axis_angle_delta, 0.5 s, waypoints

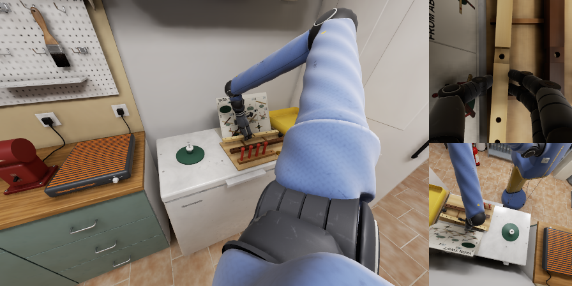R 514 -857 45, -17 -28 -95, -85 53 0, 24, tips 0 -24 176, 15 23 178, -15 22 178. Base. Head -49 35. Camera 112 -76 589, 54 -61 -58, -75 -66 0

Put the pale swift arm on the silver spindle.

position: 0.0 0.0 3.0; rotation: -0.56 0.83 -0.02 0.2; gripper: 0.9; thumb: 0.0 2.6 -1.2; index: 0.0 -2.0 -0.8; middle: 0.0 -2.2 -0.8
